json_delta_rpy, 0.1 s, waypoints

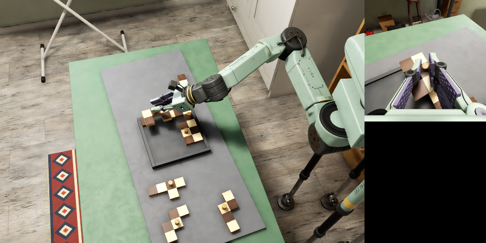R 795 -172 118, 80 -17 -58, -21 -98 1, 15. Base. Camera 736 594 1163, -2 -55 -83, -100 5 -1

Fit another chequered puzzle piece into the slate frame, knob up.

{"arm": {"position": {"x": -36.6, "y": 51.0, "z": -22.8}, "rotation": {"roll": 0.4, "pitch": 0.2, "yaw": -1.4}, "grip": 0.00}, "base": {"forward": -0.1, "left": 0.4, "turn_left": 0.0}}
